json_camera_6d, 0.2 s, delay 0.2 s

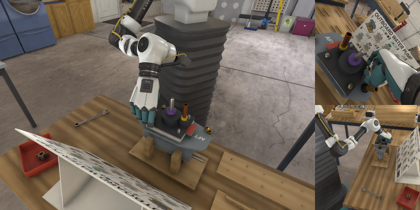R -21 52 545, -2 79 61, -16 60 -79, 4, tips 19 33 106, 21 61 107, 6 43 71, -10 40 63, -21 39 57. Base. Camera 562, 1 -79 -61
{"arm": {"position": [-0.021, 0.052, 0.545], "rotation": [0.988, 0.106, -0.114, -0.156, 0.599, -0.786], "gripper": 0.004, "thumb": [0.019, 0.033, 0.106], "index": [0.021, 0.061, 0.107], "middle": [0.006, 0.043, 0.071], "ring": [-0.010, 0.040, 0.063], "little": [-0.021, 0.039, 0.057]}, "base": [0.000, 0.000, 0.000]}

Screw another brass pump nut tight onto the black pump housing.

{"arm": {"position": [-0.020, 0.052, 0.545], "rotation": [0.996, -0.049, 0.077, 0.091, 0.607, -0.790], "gripper": 0.000, "thumb": [0.019, 0.044, 0.101], "index": [0.020, 0.052, 0.103], "middle": [0.006, 0.043, 0.071], "ring": [-0.010, 0.040, 0.064], "little": [-0.021, 0.039, 0.057]}, "base": [0.000, 0.000, 0.000]}
